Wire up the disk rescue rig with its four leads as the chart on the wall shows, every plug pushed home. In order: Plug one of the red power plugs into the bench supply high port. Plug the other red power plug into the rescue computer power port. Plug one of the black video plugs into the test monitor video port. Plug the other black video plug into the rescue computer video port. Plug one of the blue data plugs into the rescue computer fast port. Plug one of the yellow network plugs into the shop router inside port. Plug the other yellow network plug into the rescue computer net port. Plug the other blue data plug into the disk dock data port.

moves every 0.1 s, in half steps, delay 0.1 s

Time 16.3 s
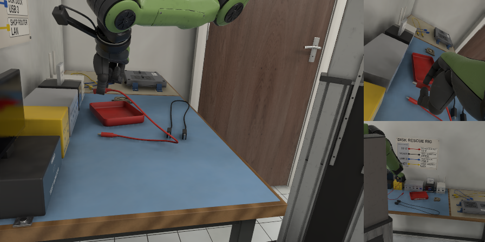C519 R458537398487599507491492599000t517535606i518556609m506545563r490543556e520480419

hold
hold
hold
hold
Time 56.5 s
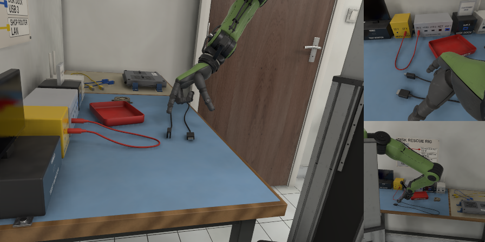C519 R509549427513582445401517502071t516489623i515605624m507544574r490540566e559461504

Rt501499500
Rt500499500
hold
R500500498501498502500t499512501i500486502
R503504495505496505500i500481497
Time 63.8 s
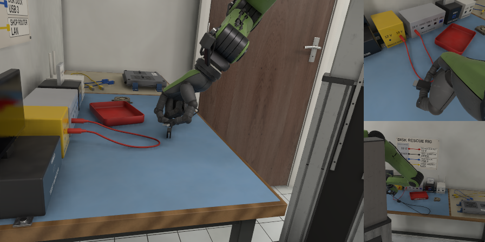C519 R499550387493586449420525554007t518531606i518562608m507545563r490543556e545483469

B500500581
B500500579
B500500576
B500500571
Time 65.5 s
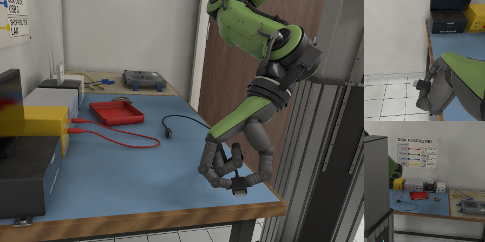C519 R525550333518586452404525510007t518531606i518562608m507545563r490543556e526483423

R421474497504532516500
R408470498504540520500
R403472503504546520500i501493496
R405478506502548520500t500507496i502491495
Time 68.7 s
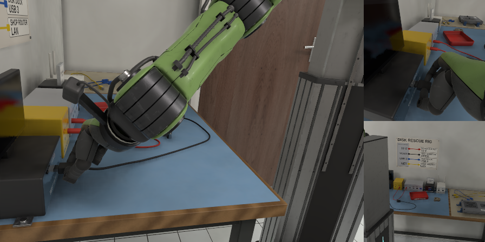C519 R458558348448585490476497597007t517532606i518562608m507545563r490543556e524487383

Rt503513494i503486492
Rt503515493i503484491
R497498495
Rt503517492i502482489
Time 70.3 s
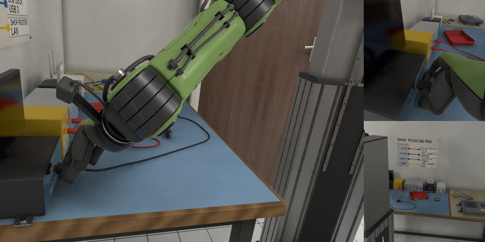C519 R456558348449585490476497597006t515532606i519562608m507545563r490543556e524486381

Rt505518491
hold
hold
hold
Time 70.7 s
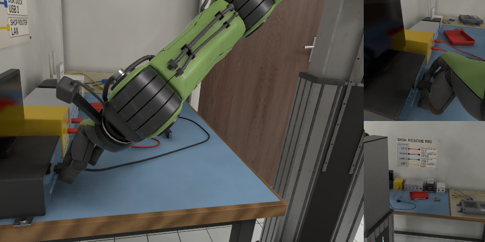C519 R456558348449585490476497597006t516532606i519562608m507545563r490543556e524486381

R490496494
R489494492
R487494493
R485496494
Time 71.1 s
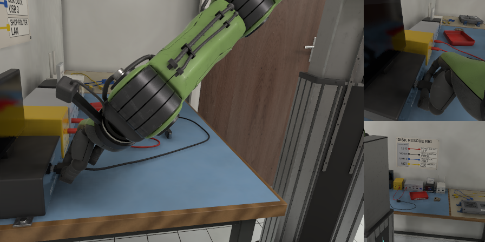C519 R456558348449585490476497597006t516532606i519562608m507545563r490543556e524486381

R485500494
R487500493
R488500491t506518491
R488498491497500499500
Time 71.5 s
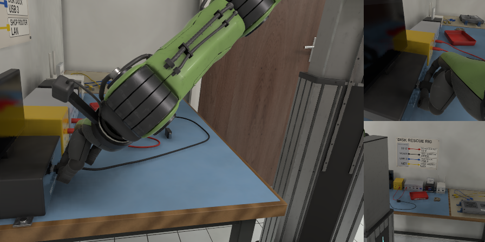C519 R455558348449585490476498597007t516532606i519563608m507545563r490543556e524486380

hold
hold
R492496493500498500500
hold
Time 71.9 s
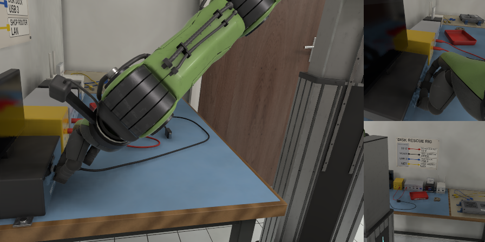C519 R455558347449585489477498597007t518532606i519562608m507545563r490543556e524486380

R493496492
hold
hold
R492496493
R489496492
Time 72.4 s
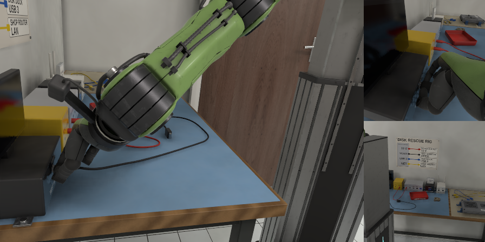C519 R455558347449585489476498597006t518532606i519562608m507545563r490543556e524485380

R489496492
hold
R492496493
hold
hold
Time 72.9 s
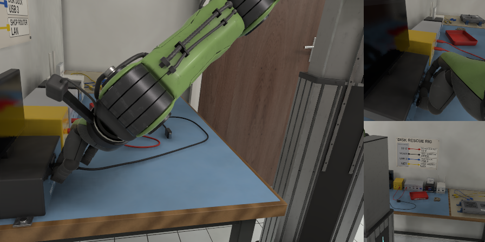C519 R454558347449586489476498597006t518532606i519563608m507545563r490543556e524485379

R496498497t502509496i501490495
R500500500t501500500i500499500
R501500502t500498500i500501500
Rt500497500i500503500
Rt500496501i500504500
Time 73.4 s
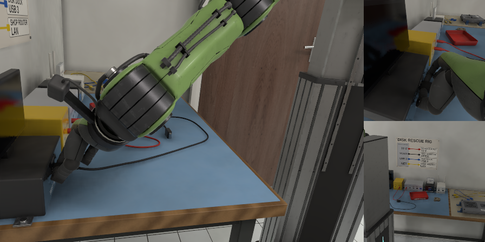C519 R454558347449585489476498597008t518531607i518563608m507545563r490543556e523485380

Rt499494501i499507500m500499503r500499502
Rt499495500i499505500m500499506r500498506
Rt499497499r500497507
Ri499500499m500500506r500498506
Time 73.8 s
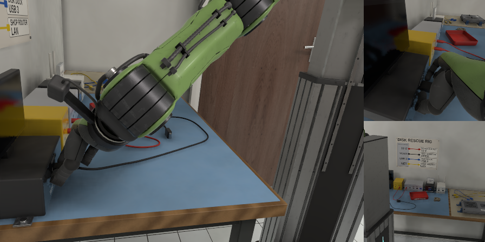C519 R454558347449585489476498597017t518525607i518570608m507544566r490542558e523485380

Rm500500506r500499505
R502500499m499500506
hold
Rm499500504
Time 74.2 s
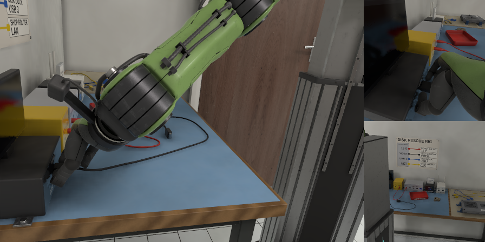C519 R454558347449585489476498597017t517524606i517570607m506543574r490540566e524485380

R500500500
hold
hold
R509502504m501501501
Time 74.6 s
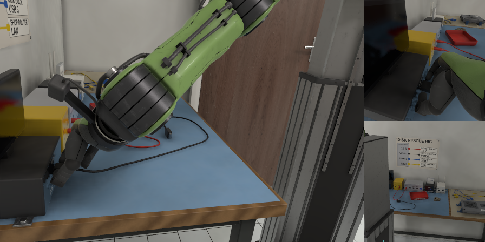C519 R454558347449585489476498597017t517524606i517570607m506543576r490540566e524485380

R517504507501500502500m501501500
R514504508
R505500502m500500499
Rm500500499
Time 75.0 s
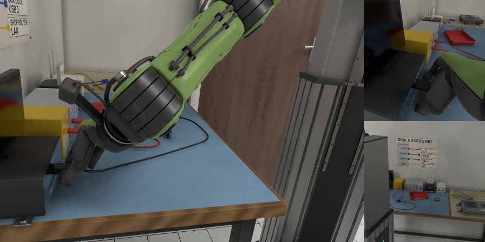C519 R457559348448585489476497597018t517524606i517570607m507544576r490540566e524486382

hold
Rm500500499
hold
Rt500508500i501492500
Rt500512500i501488500
Rt500507500i500496500
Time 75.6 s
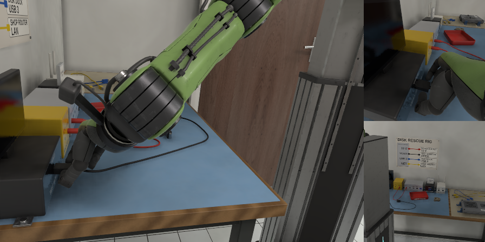C519 R457559348448585489476498597016t517525606i517568608m506544574r490540566e524486382

Rt501504497i501496497m500500498r500500499
Rt502513492i503488491m500500497r500500497
Rt503521487i505479486m500500497
Rt503522487m500500497r500500497
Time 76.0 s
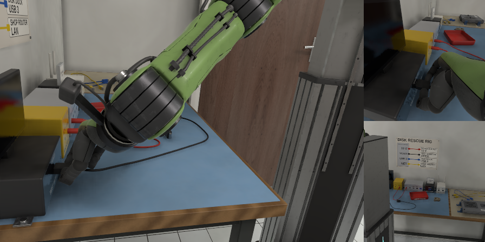C519 R457559348448585489476498597007t518532606i518563607m507544573r490540565e524486382

Rt503525485i505476485m500500497r500500497
R499500503m500500497
Rm500500497r500500497
Rm500500497r500501497
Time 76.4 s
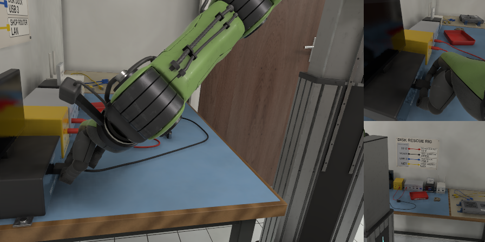C519 R457558348448585489476497597006t518532607i518563608m507544568r490540561e524486382

hold
R497500499m500500497r500501498
R497498495
R495498496
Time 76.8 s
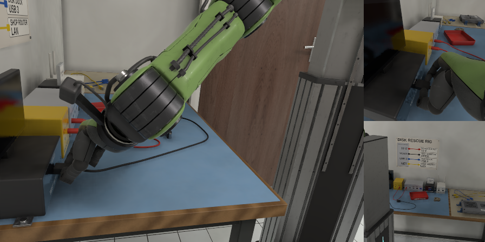C519 R457558348448585489476497597006t518532607i518563608m507544565r490541557e524486382

R492498498t503524484m500501498r500501499
R489500497
R488500495497500499500
R487502493
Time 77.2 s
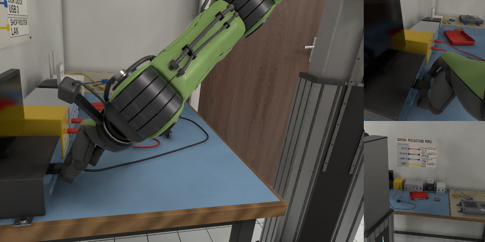C519 R457558348449585490476497597006t517533607i518563608m507545563r490542556e524486382

R486502492
R485500490
R484498488
R483498489
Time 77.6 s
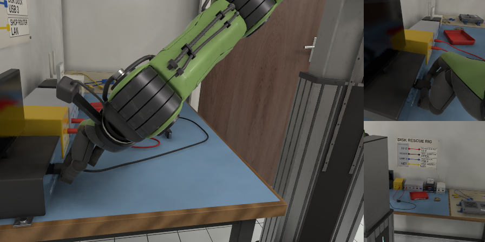C519 R456558348449585489476498597006t516533606i518564608m507545563r490542556e524486381

hold
hold
hold
R495500496t505521488i505478486r500501499
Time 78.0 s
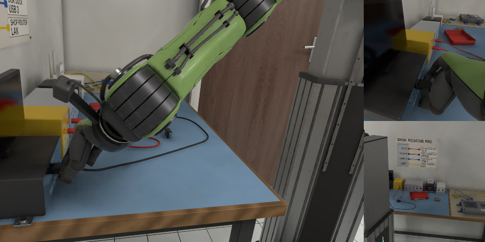C519 R456558347449585489476498597006t515533606i518564608m507545563r490542556e524486380

R500500500501500502500t502510495i502489495
R501500502t500499500i500499500r500499500
Rt500498500i500502500r500499501
Rt500497501i500504500
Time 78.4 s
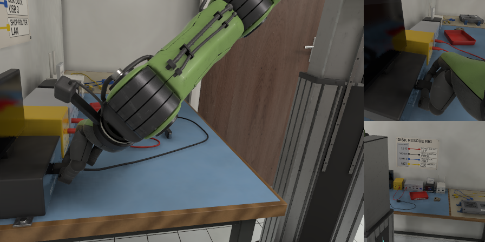C519 R456558348448585489476498597007t515532606i518563608m507545563r490542556e524486381

Rt499496500i499505500
Rt500493501i499505499m500499504r500499503
Rt501495500m500498507r500499505
R500500500t502497500m500499508r500498506
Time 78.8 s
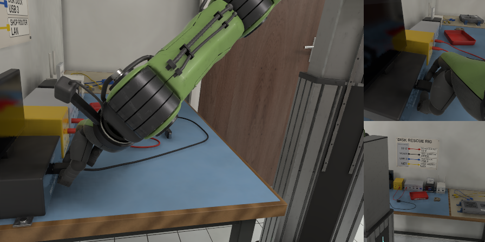C519 R456558348448585489476498597016t515525607i517570608m507544566r490541559e524486381

R503498501m500500506r500499506
R505488502501500502500i500499500m500500505
R508480502504500503500r500500503
R509476504505500504500
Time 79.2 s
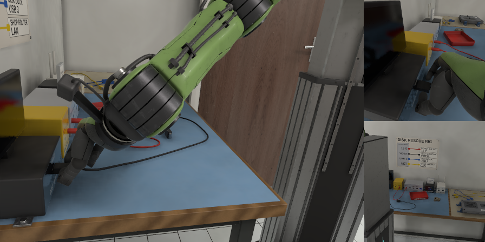C519 R456557348448585490476497597017t516525606i517570607m507543573r490540565e524486382

R514470504505500504500
R524452507505500509500
R533442507506500511500
R524460507506500506500
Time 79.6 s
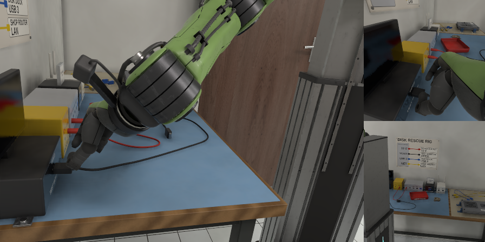C519 R460549349443582493476492597017t516525606i517569608m507543574r490540566e522485387

hold
hold
hold
hold
